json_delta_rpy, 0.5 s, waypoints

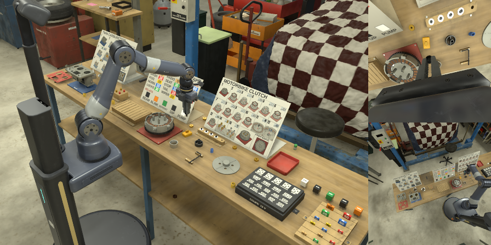R 523 -186 170, 1 -1 -100, 0 -100 1, 10. Base. Camera -592 -1245 1099, 60 58 -55, 70 -72 0

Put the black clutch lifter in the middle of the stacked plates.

{"arm": {"position": {"x": -57.7, "y": 124.5, "z": -19.0}, "rotation": {"roll": 0.3, "pitch": 0.6, "yaw": -0.1}, "grip": 0.00}, "base": {"forward": 0.0, "left": -0.1, "turn_left": 0.0}}
